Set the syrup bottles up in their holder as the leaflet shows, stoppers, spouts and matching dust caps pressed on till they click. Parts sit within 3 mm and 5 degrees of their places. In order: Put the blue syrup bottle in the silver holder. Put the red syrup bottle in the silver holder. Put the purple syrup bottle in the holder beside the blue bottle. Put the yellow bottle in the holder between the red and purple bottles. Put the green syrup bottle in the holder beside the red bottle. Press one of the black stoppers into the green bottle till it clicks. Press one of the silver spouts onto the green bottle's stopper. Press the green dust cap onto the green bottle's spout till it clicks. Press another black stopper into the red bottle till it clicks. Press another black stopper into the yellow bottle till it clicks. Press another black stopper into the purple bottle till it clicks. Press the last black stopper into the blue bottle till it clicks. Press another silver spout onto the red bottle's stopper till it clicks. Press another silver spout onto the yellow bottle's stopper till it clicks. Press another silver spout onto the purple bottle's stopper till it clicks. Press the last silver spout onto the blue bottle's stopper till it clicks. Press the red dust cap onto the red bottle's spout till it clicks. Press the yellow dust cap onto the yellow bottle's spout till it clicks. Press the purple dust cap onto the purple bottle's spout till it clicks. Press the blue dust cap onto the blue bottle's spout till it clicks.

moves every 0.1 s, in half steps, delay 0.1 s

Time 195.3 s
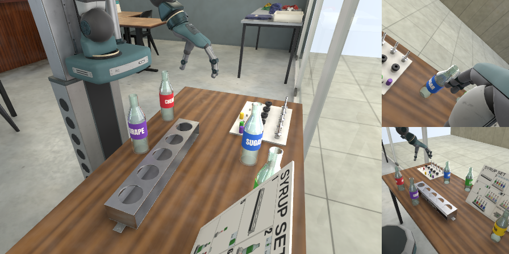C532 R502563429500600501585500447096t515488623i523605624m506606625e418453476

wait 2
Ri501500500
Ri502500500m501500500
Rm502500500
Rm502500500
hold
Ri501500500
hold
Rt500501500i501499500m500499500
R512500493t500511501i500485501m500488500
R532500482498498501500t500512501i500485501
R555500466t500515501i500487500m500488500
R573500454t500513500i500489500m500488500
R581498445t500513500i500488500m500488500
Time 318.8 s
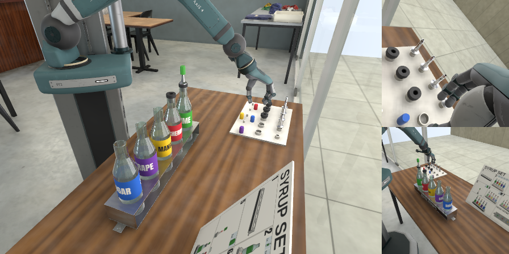C532 R563602455499600500600501499038t515520624i524573625m506573625e464495452

R543538536501494497500
R522522519
hold
hold
R498498501500500500500
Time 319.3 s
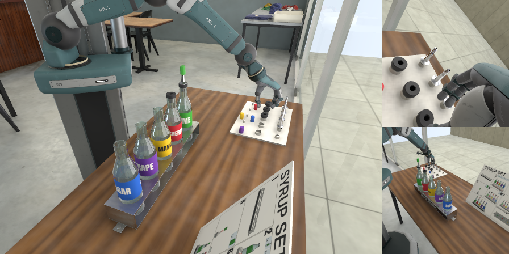C532 R572610462500600500600500503038t515520624i524573625m506573625e470508455

R500500500
hold
R500504500t500501500
R500524500t500505500i500498500m500498500
R502548499t500501500i500501500m500501500
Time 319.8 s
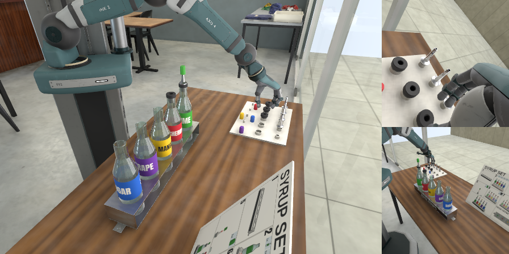C532 R572611462500600500600500503038t515520624i524573625m506573625e471509455

R502554499t500506499i500497500m500498500
R500542500t500499500i500499500m501500500
R500522500i500499500
hold
hold
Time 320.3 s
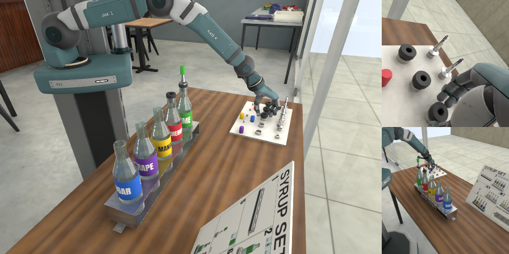C532 R573621462500600500600500503033t515523624i524571625m507572625e473516455

hold
Rt500504500i500496500m500496500
hold
Ri500496500m499496500
Rt500504500i500496500m500496500
Ri500496500m500496500
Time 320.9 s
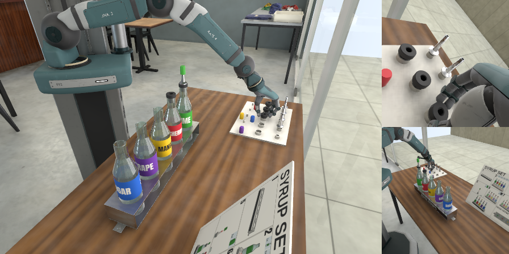C532 R573621462500600500600500503027t515526624i524568625m506568625e473516455

Rt500503500i500496500m500496500
Rt501512497i499495499m499495498
Rt503526491i498489496m499490495
R496486498t503531488i498486495m499487494
R493460497t503527490i498487496m500488495
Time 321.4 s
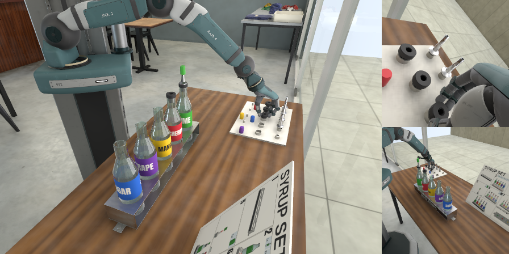C532 R573621462500600500600500503021t516529624i524565625m506565624e473516455

R478436485500502500500t502526490i498486495m500487495
R454428466500506500500t502524491i497487496
R434430450500508500500t502522492m500489496
R422434443500510500500t502521493i498489496
R419442443501510502500t501519494i499489497m500490497
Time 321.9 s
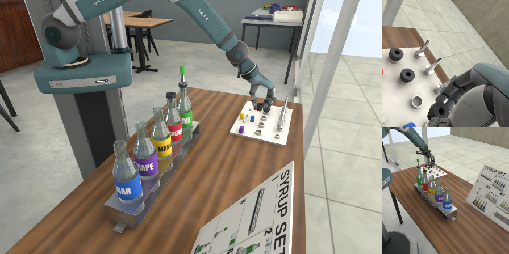C532 R562605455501600500600499499021t515530624i524565625m506565625e466499453

R417446439499510503500t501518495i499490498m500491497
R416450438499512503500t501517495i498491498
R414450434501512502500t501516495m500492497
R414452434501514502500t501515496i498492498
R414452434499514503500t501513497i499493498m500493498
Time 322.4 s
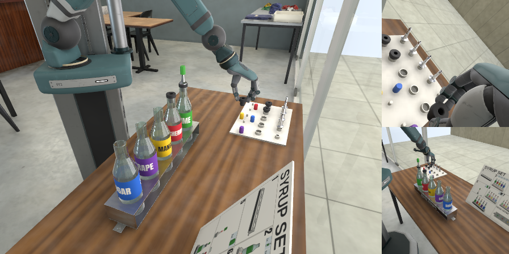C532 R541592440501600500599499488021t515529624i524565626m506565625e451478447

R414452434499514503500
R414452434498516501500m500494498
R414452434500516500500t501512497i498494498
R414452434499518503500
R414452434499518503500t501511497i499495498m500495498
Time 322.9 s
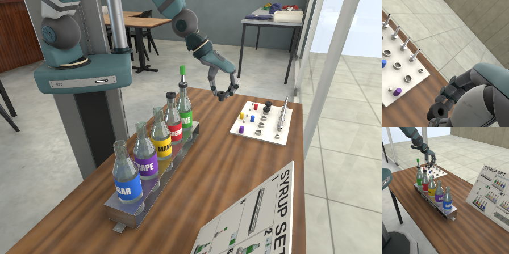C532 R519579424501600500597499475022t515528624i524565625m507565625e433464443

R413452433499520503500
R412452431498520501500t501512497
R412454431498522501500t501514496i499493498m499493497
R412456431501524502500t502516495
R412460431501524502500i498492498m500492497
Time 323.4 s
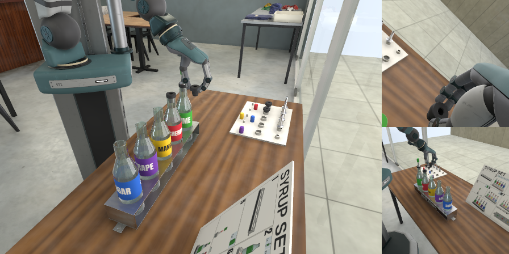C532 R497567408501600500591499458022t515529624i524565625m506565625e412456444

R408468429499526503500t502516495
R407482427498526501500t501517495i498491498m500492497
R421502437498524501500
R445526457499516503500
R471532474499510503500
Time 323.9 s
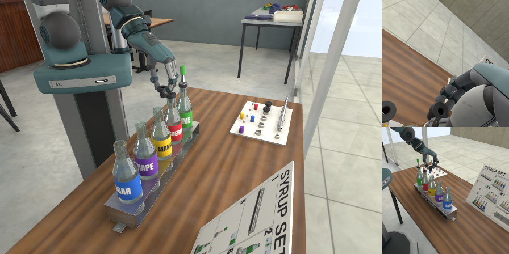C532 R476563394501600500580500440021t515529624i524565625m506565625e397453448

R486520485
Rt501515495
hold
hold
hold
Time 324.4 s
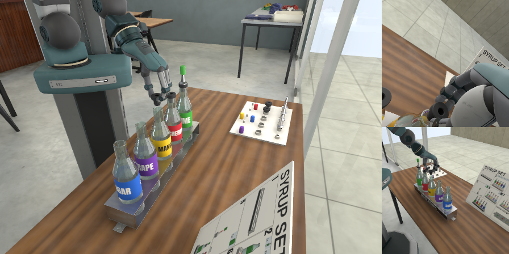C532 R474567391500600500578500438021t515529624i524565625m506565625e399453446

hold
R499500498t501517495
R501500497
hold
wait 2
R501506502
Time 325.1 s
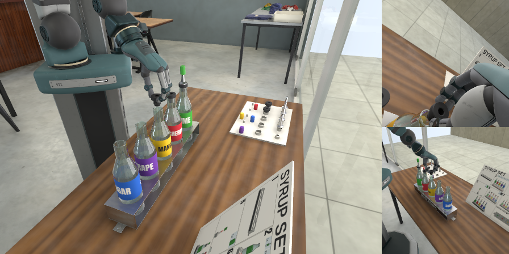C532 R474567391500600500578500438021t515529624i524565625m506565625e399453446

R503512501500500500500
R503514501
R502514499
R500518500
R498520501
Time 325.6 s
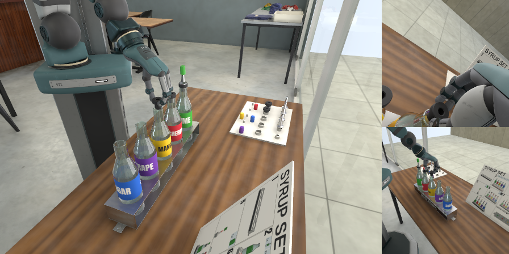C532 R474570391500600500578500438021t515529624i524565625m506565625e401454444

R498518501
R498518501
hold
hold
hold
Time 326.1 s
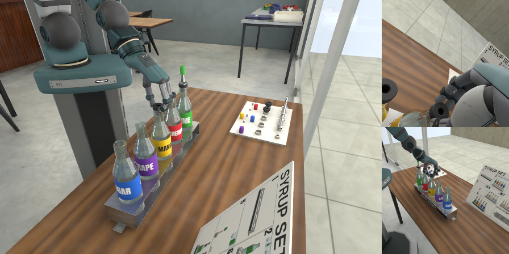C532 R474574391500600500578500438021t515529624i524565625m506565625e404454442

hold
hold
Rt501509498i499495499m500496499
R500502500t500501500i500499500m500499500
Rt500498500i500502500m500502500
Rt500497500i500504500m500504500
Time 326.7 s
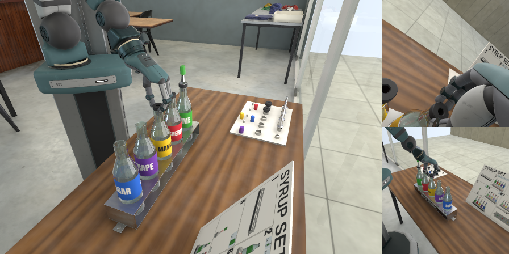C532 R474574391500600500578500438023t515527624i524565626m506566625e404454442

hold
Rt500498500
Ri500502500
Ri500501500
hold
R500498500
R500490500
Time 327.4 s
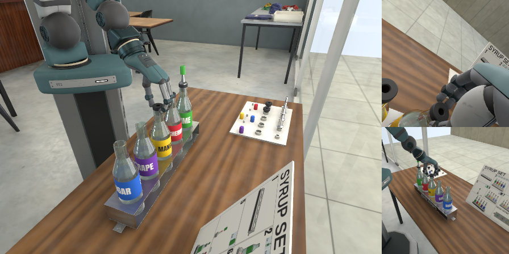C532 R474574391500600500578500438030t515525624i524570626m506569625e404454442

R500478500
R500476500
hold
hold
R499500498
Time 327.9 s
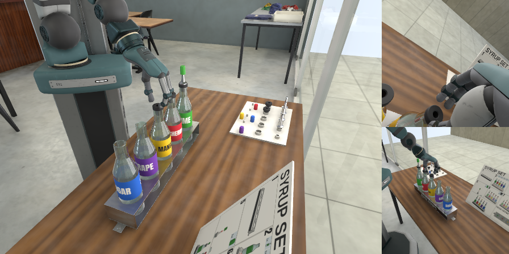C532 R474570391500600500578500438030t515525624i524570626m506569625e402454444

hold
R498498501t500511500i500487500m500488500
R500496500
R500496500t500506500i499496499m501495500
Rt501510498i498494498m500495498
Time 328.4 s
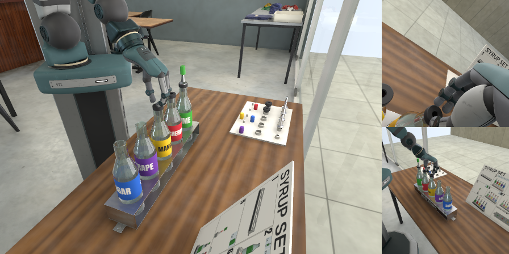C532 R474570391500600500578500438012t515533624i524559626m506560626e401454444

R500502500t500503500i500498500m500498500
R500504500t501508498i499493499m500494498
R500504500t502516493i499489496m499490496
R500504500t500502499i500498499m500499499
R500510500t499494502i501504501m500503502
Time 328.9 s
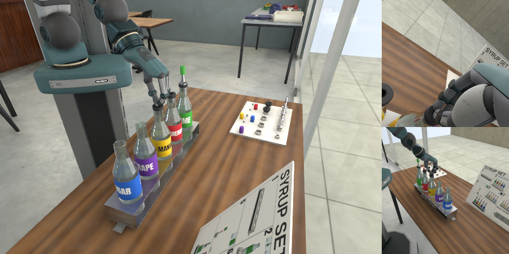C532 R474570391500600500578500438000t516544621i523553624m506552623e402454444

R500520500
R498524501
R498528501t500497501i500503501m500501501
R500530500t501501500i500501501m500499500
Rt501504499i500499500m500498499
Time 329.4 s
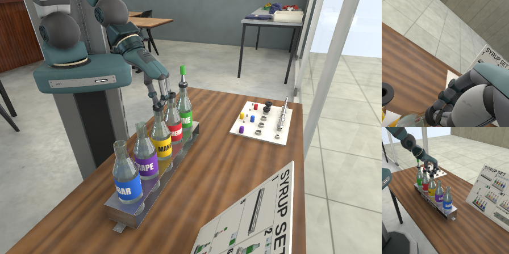C532 R474571391501600500578499438000t515541622i523554624m506555624e403454443

R498516501t501505499
R496496501m500498499
R497484499
Rt500493503i501504502m501504502
hold
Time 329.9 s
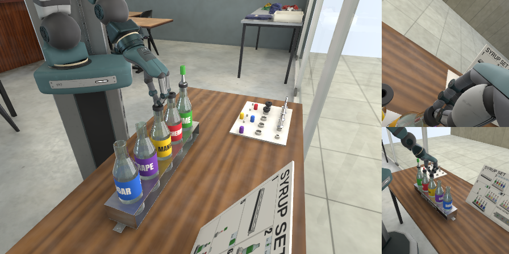C532 R474570391500600500578500438000t515543622i523554624m506553623e402454444

R500500500t500494502
Ri500501500
Rt500499500
hold
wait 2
R510476508500496500500t500494500i500506500m500506500
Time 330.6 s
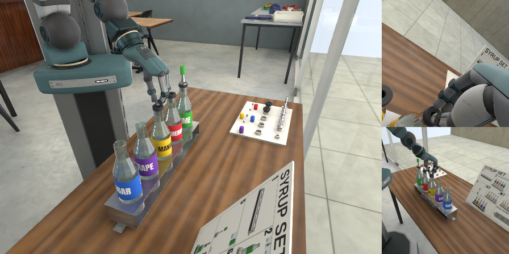C532 R474569391500600500578500438006t515536624i524557625m507557625e401454444

R522456519500492500500t500484500i500516500m500516500
R551462541499484498500
R576488561500476500500
R590512572500472500500
R594526577500472500500
